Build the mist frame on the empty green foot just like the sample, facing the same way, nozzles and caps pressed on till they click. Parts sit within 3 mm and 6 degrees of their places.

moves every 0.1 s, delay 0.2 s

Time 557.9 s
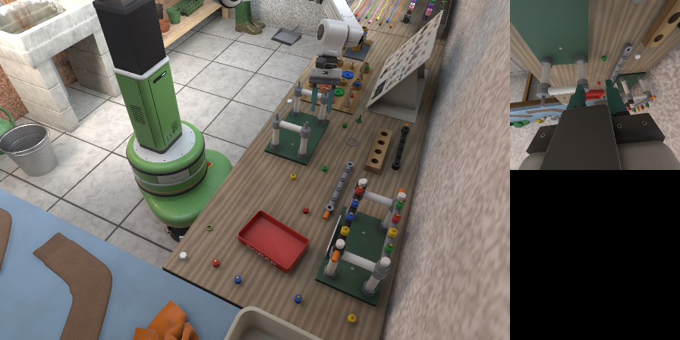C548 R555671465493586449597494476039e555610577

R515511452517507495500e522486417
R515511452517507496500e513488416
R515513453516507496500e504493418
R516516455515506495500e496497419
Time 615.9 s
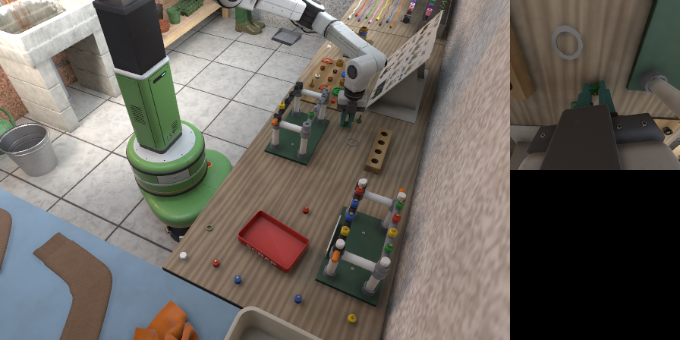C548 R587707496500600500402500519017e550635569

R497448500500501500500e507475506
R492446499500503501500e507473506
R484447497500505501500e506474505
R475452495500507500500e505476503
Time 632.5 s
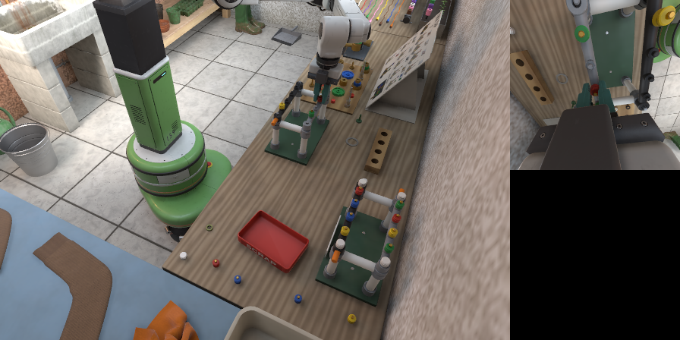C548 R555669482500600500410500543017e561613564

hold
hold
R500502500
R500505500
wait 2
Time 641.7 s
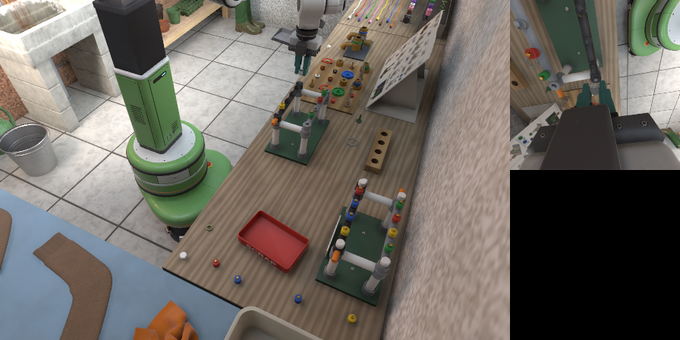C548 R541662510500600500410500544018e543610592

hold
R499503500
R499507501
R499510501
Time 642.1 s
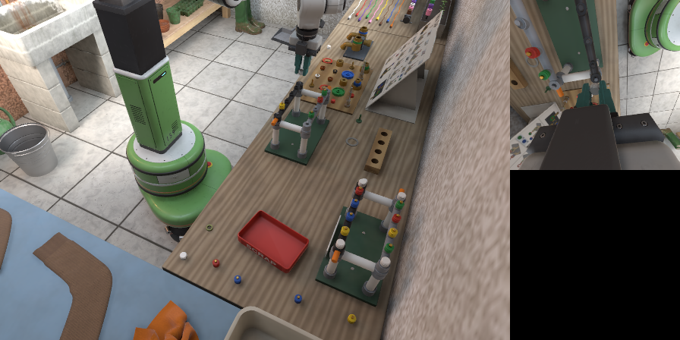C548 R541662510500600500410500543018e543610592

R499511501
R499511501
R499510501
R500508500
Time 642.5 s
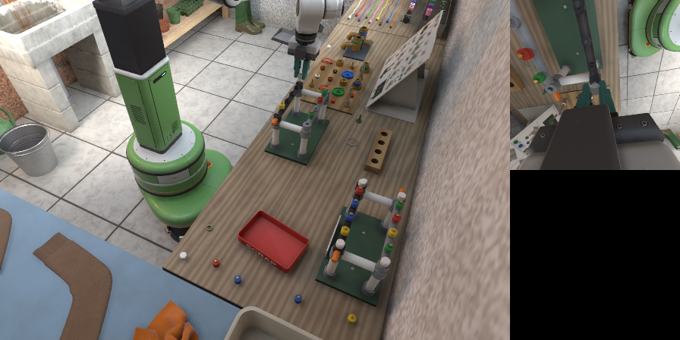C548 R541666510500600500410500543018e542612592

R500508500
R500509500
R500509500
R500510500
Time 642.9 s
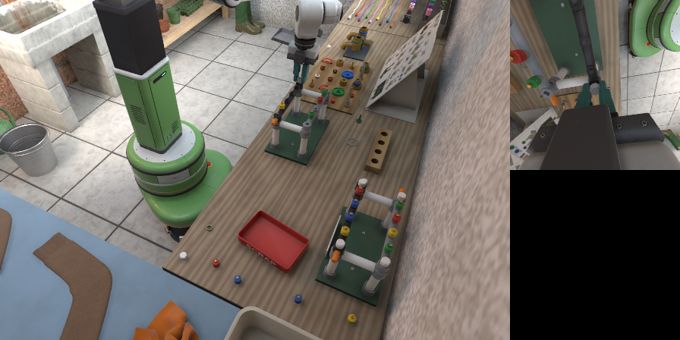C548 R541670510500600500410500543018e541615593

R500513500
R500513500
R499511500
R499505500
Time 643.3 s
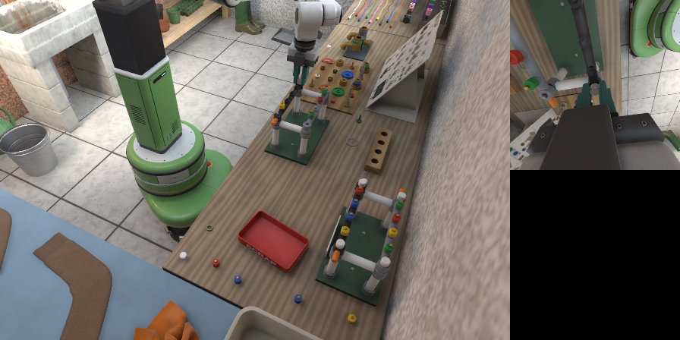C548 R541672510500600500410500543018e540616593

R500500500
R500497500
R500495500
R500495500
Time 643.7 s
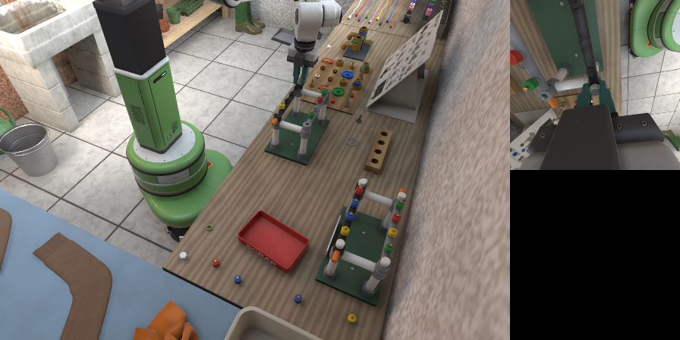C548 R541672510500600500410500543018e540616593

hold
hold
hold
R499499500499500500500
hold
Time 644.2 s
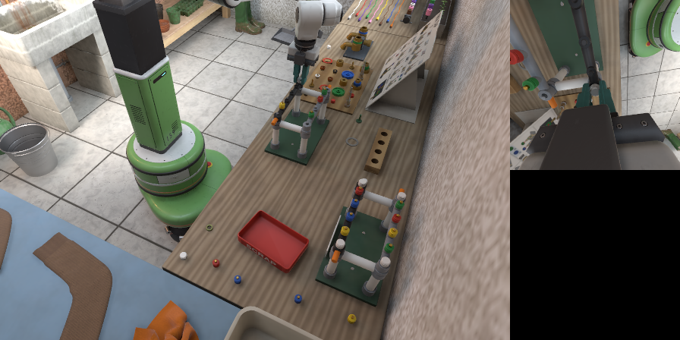C548 R541670510500600500410499543018e541615593

hold
hold
R500503499
R500505499
R500504500
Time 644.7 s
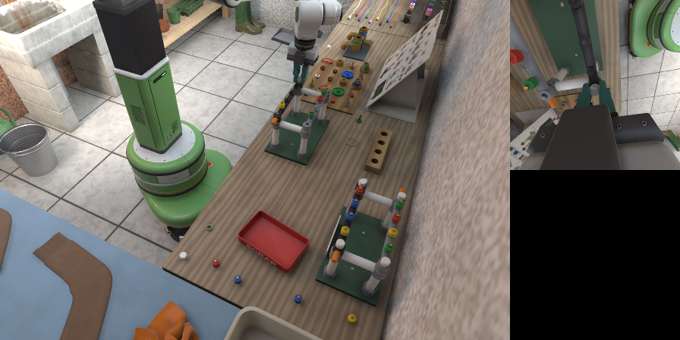C548 R541670510499600500410500543018e540616593

hold
hold
hold
R500501500500500500521
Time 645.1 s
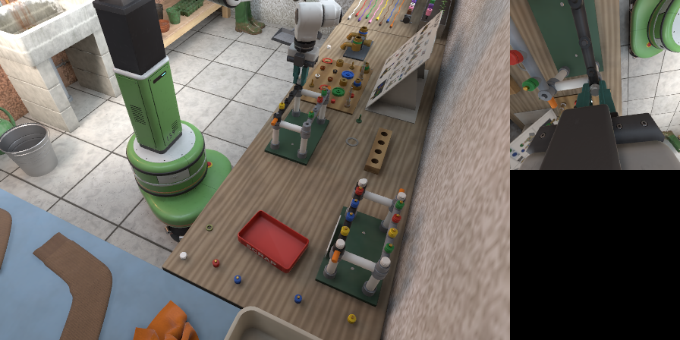C548 R541672510500600499410500543018e540616593

hold
hold
hold
hold
hold
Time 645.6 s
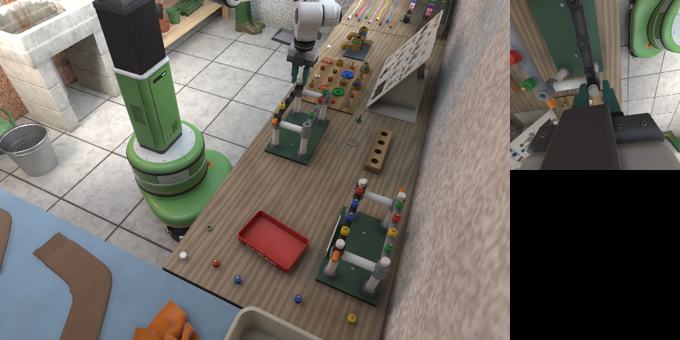C548 R541672510500600499410500543033e540617593

R500496500
R500490500
R501479499
R501466497
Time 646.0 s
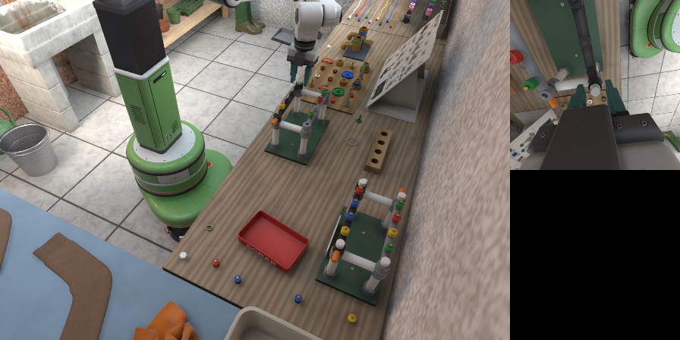C548 R541671510500600499410500543039e540616593

R506461488e518482484
R514465475e528487470
R521478463e533497459
R525494456e532500454
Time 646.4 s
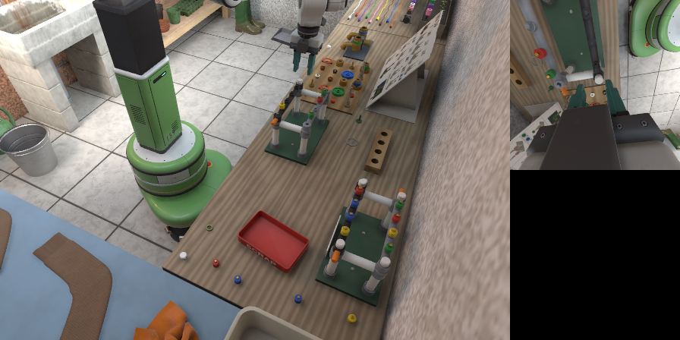C548 R543657507500600499410500543039e544610590

R527506453e529494453
R528512453
R528513453
R527513452
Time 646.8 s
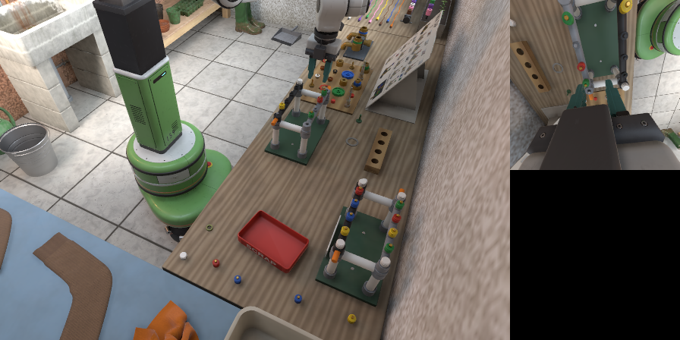C548 R554655488499600500410499543039e558608573

R527513452500500499500
R528514453e512502455
R528514453e510499453
R528513453
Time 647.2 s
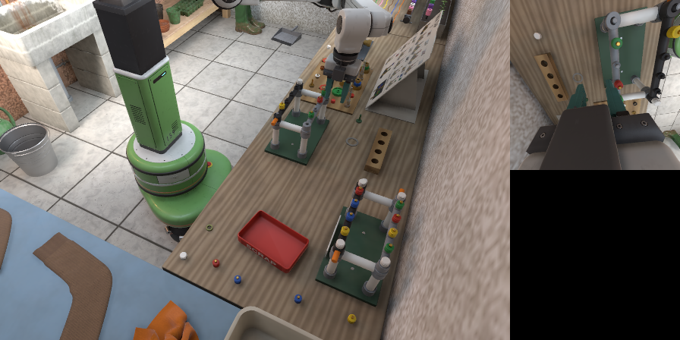C548 R566661468499600500410499543039e566610553

R527515453
R527516454
R526521456
R525528459
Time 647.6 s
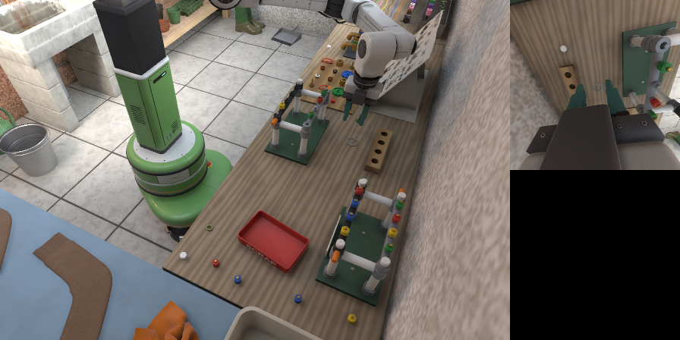C548 R577667448499600500410499543039e569610533

R522537464
R517544471
R513548479
R508548487
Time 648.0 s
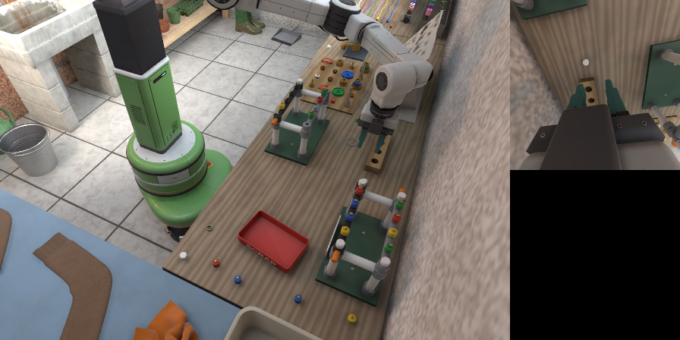C548 R587679432499600500410499543039e567615513

R504540494
R502527498
R501514500
R501506501
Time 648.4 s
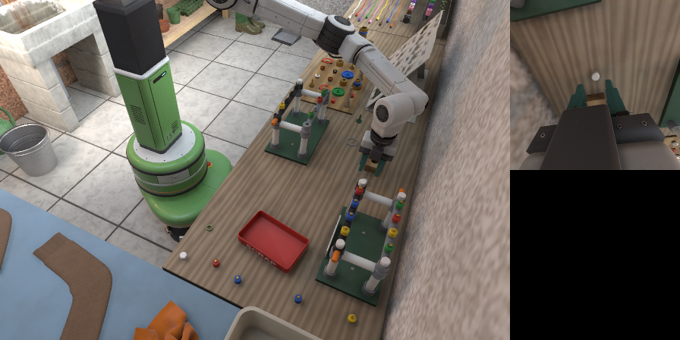C548 R590697427499600500410499543039e563624504

hold
R500500500
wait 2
R500500500
hold
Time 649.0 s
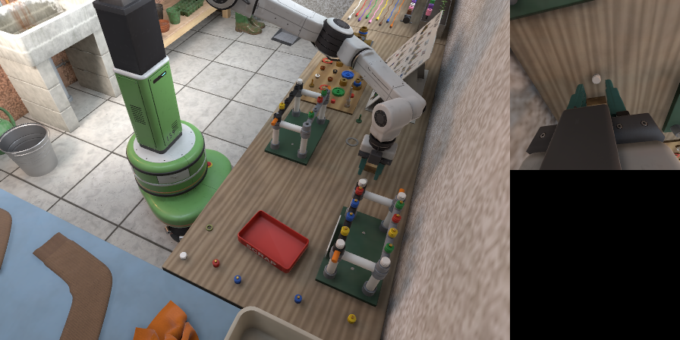C548 R590700427500600500410500543039e562626503

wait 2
R499504500
R498510501
R498516501
R498519500e496506496
R498517500
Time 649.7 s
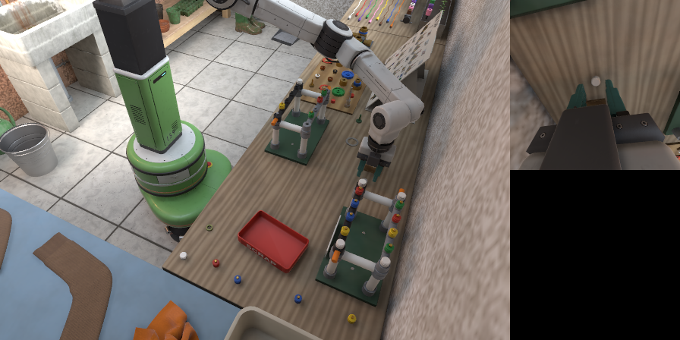C548 R590703427500600500410500543039e562627503

R499511500
R500506500
R500503500
hold
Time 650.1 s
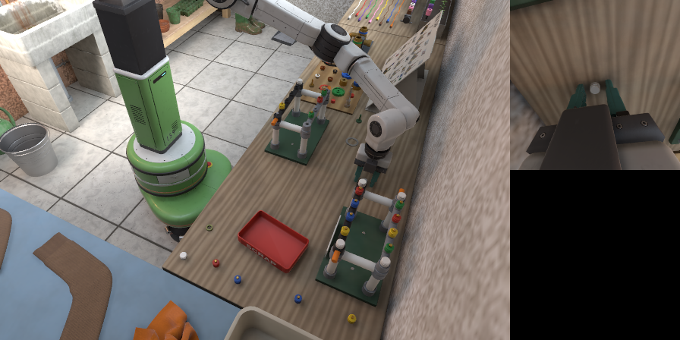C548 R590709427500600500410500543039e560630502

hold
R500499500
hold
hold
hold
R500500500500500500461
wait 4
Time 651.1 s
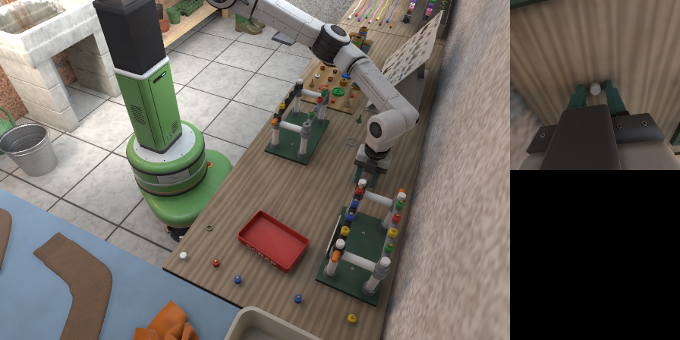C548 R590710427500600500410500543039e560630501

hold
hold
hold
R500496500
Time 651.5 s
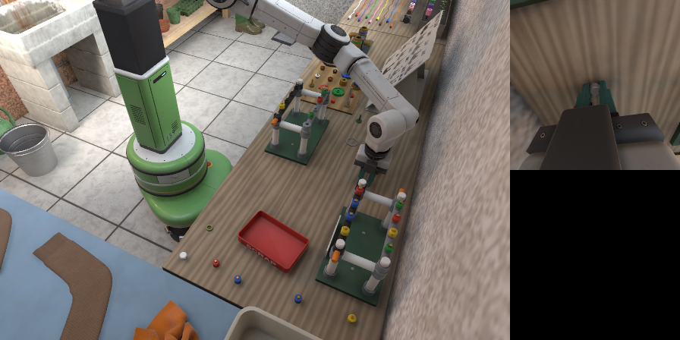C548 R590710427500600500410500543018e560630501

R500489500
R497478502
R491466505
R482459510
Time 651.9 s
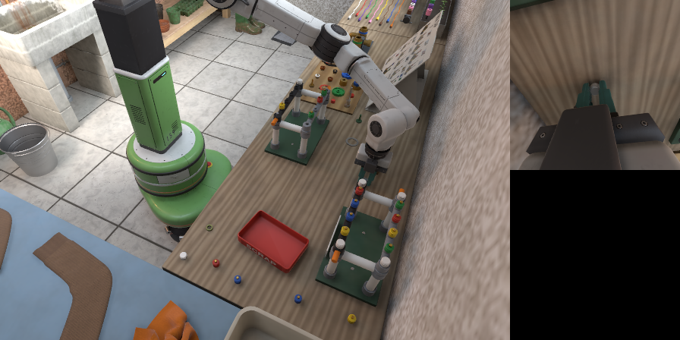C548 R590708427500600500410500543018e560630502

R471461517e512484529
R463464522
R459467524
R458468524
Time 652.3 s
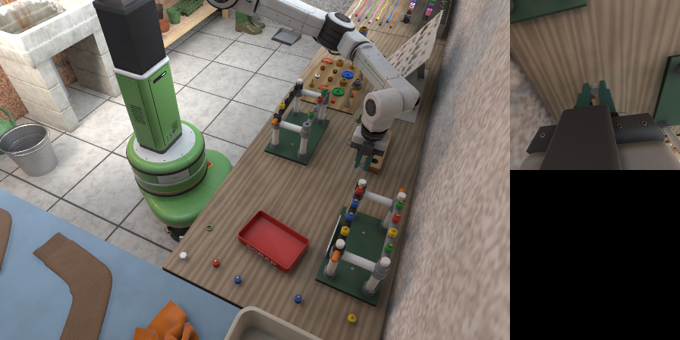C548 R582692431501600499410501543018e565624512

R458469524e504490524
R458469525e504487522
R458469525
R460470523
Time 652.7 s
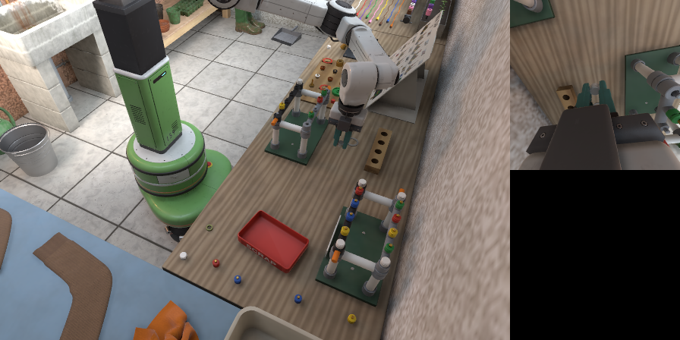C548 R565679441501600499410501543018e567620524

R463472521
R470477517
R480485512
R489492506
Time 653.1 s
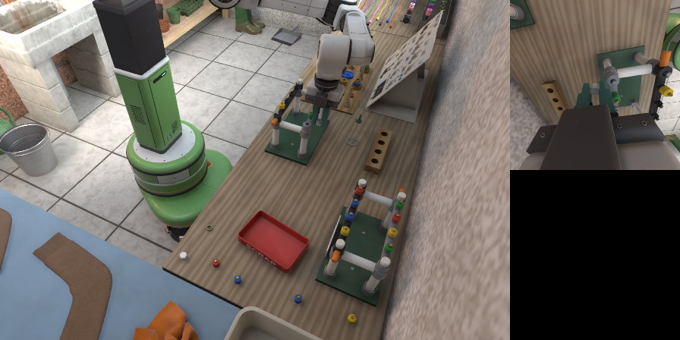C548 R548666451500600499410501543018e568615531

R495496502
hold
hold
R499500500
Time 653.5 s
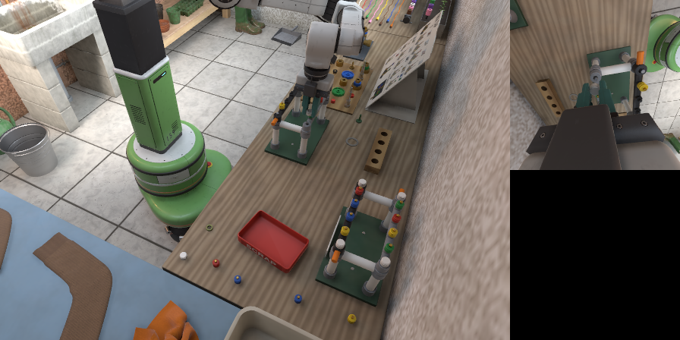C548 R542662454500600500410500543018e568614532

hold
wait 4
R500503500
R499506500
R499509501
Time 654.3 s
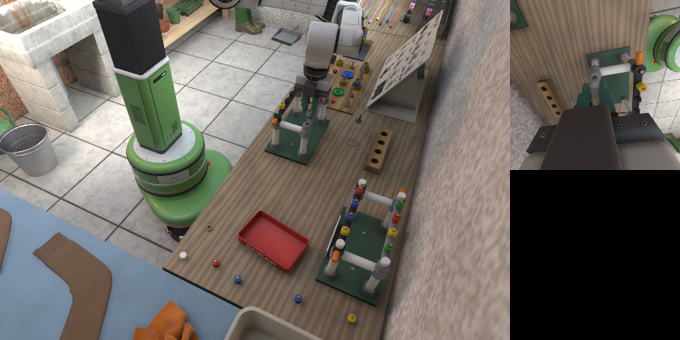C548 R542662454500600500410500543018e568614532

R500511501
R500511500
R499510500e499502500
R499509500
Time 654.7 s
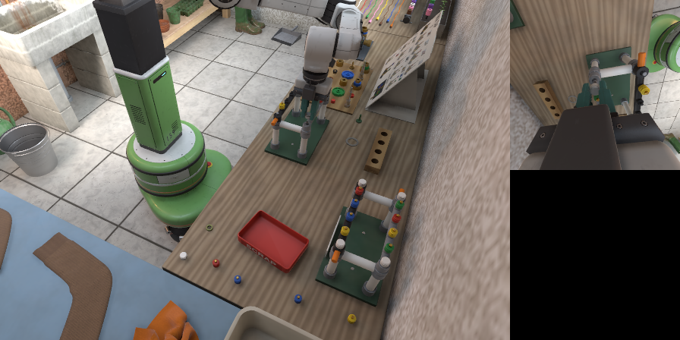C548 R542665454500600500410500543018e568617532

R500508500
R500509500
R500509500
R500510500
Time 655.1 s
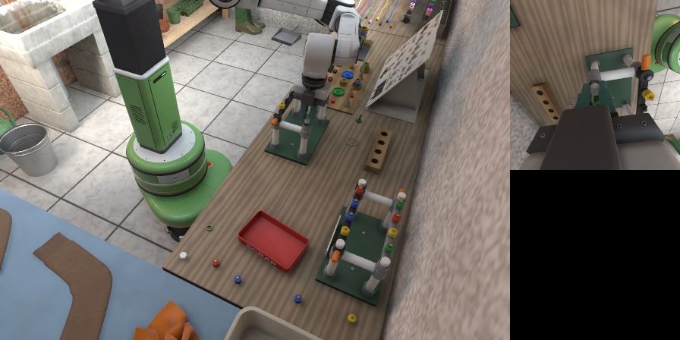C548 R542670454500600500410500543018e567619533

R500511500
hold
hold
R500507500
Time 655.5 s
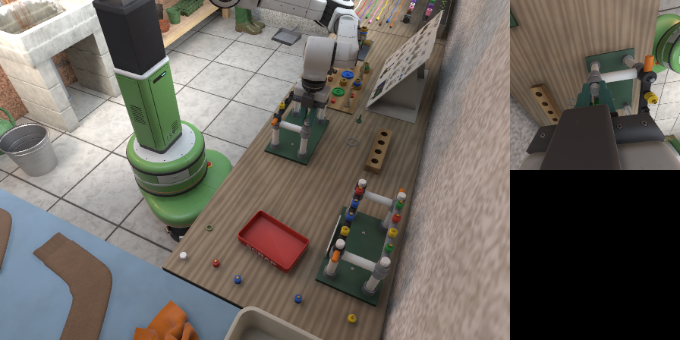C548 R542671454500600499410500543018e567619533

R500502500
R500499500
R500498500
R500497500
hold
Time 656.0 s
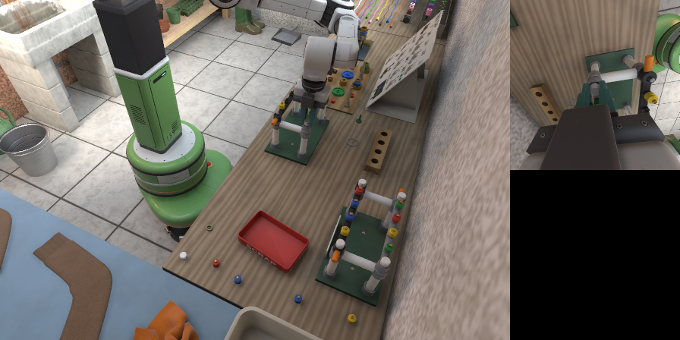C548 R542671454500600500410500543018e567619533

hold
hold
hold
R499501500
R499503500
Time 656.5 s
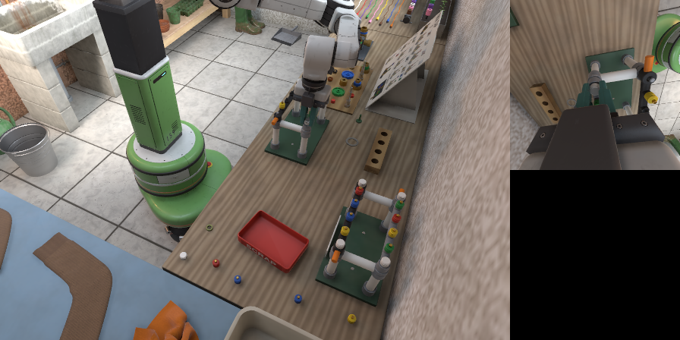C548 R542671454500600500410500543018e567619533

hold
hold
hold
R500501500500500500521
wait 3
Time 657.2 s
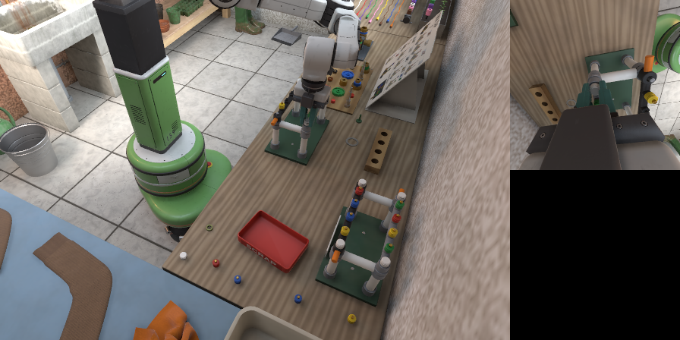C548 R542671454500600500410500543018e567619533

hold
R500499500
R500498500
R500493500
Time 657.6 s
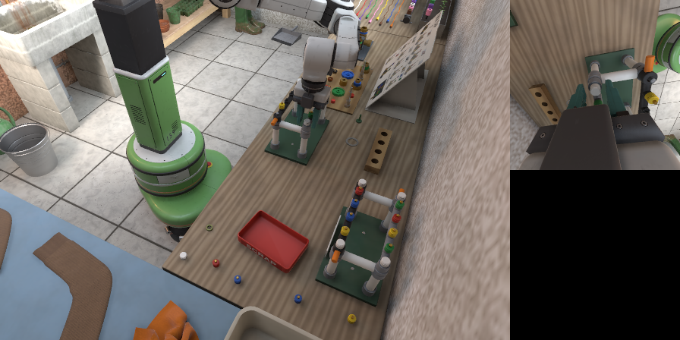C548 R542672454500600500410500543039e567620533

R499487499
R494481494
R487479486
R477491475e501494465
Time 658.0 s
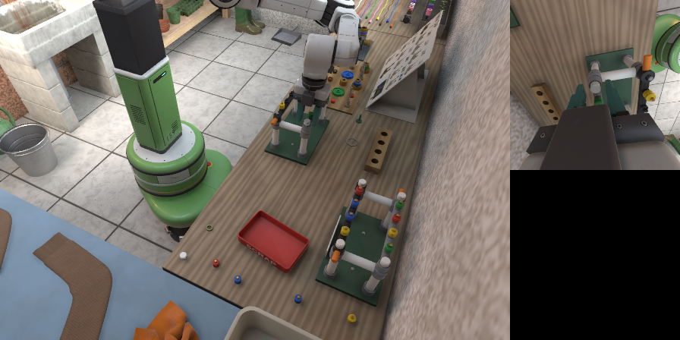C548 R542668454500600500410500543039e568617531

R468507467e498502457
R464515463499500501500e493509453
R464516462e490511454
R464516462e487510453
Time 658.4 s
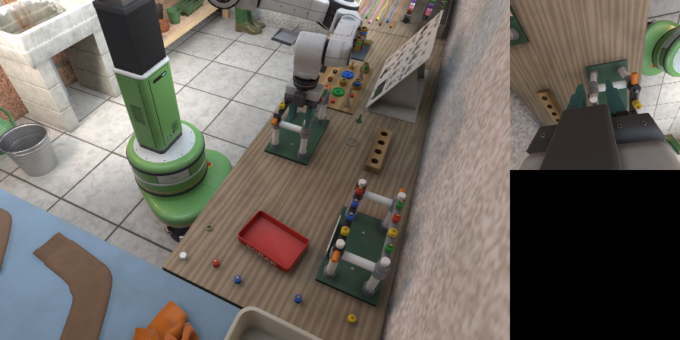C548 R533665444500600500410500543039e568616519

R464515462499500500500e485508454
R464515462
R464515462498500501500
R465515462
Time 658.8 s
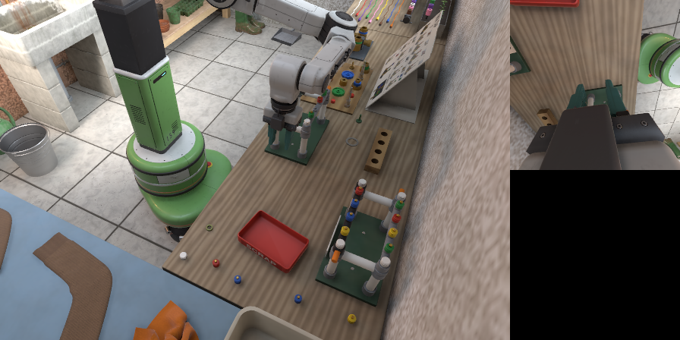C548 R516673426499600498410500543039e560621493

R465515463
R464515462e473503460
R464515462498500500500
R465515462
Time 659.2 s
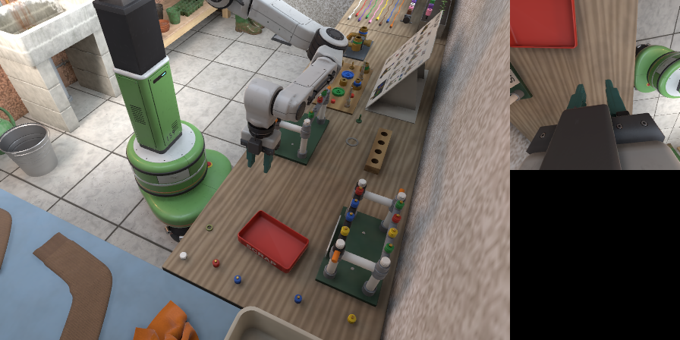C548 R503679412498600497410500543039e552624480

R465516463
R464515462499500501500
R464515462498500501500e461501468
R465515462
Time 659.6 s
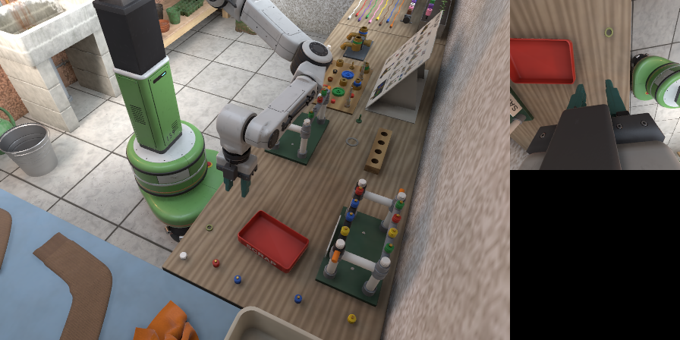C548 R485686393498600496410500543039e534627460

R465515462
R465515462498500500500
R465514462
R468513464498500501500
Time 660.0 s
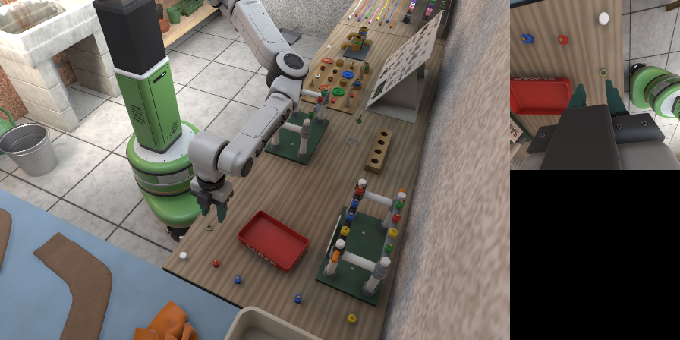C548 R472692379497600495410500543039e520627450

R472512469
R481508478
R488504486
R495501493
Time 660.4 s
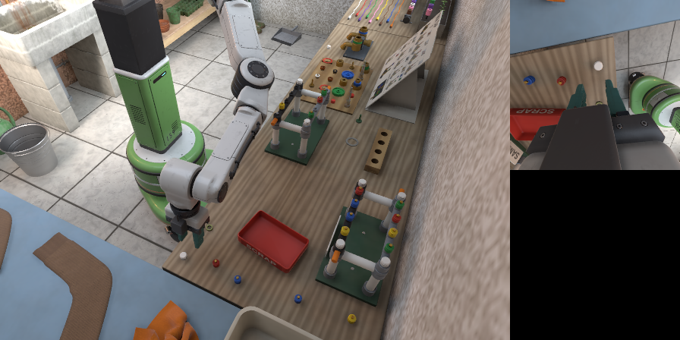C548 R457699363497600494410499543039e492625440

R498500497
hold
hold
hold
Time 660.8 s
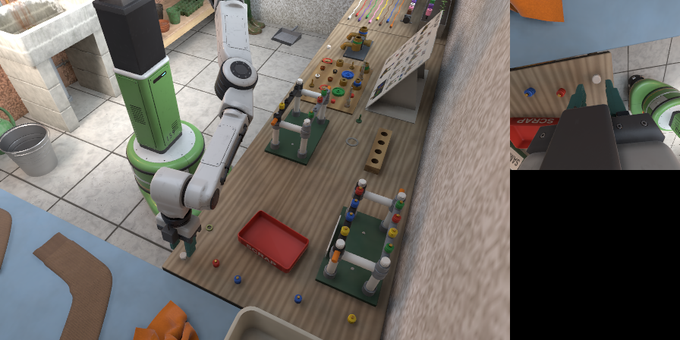C548 R455700361497600493410500543039e488625439

R500500500
hold
R500500500
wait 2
R499504500
R498509501
R497516501
